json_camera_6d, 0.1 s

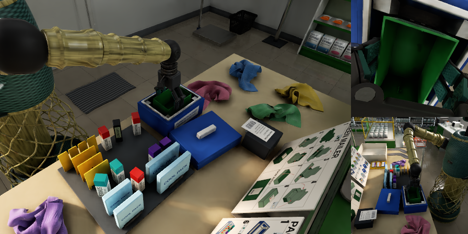R -25 -74 1012, 0 71 71, -73 -49 48, 95. Base. Camera 756, 6 -72 -69
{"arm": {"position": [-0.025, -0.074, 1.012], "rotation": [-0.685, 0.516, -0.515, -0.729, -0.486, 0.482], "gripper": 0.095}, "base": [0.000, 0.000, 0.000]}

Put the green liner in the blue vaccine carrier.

{"arm": {"position": [-0.025, -0.072, 1.011], "rotation": [-0.684, 0.516, -0.515, -0.729, -0.484, 0.484], "gripper": 0.088}, "base": [0.000, 0.000, 0.000]}
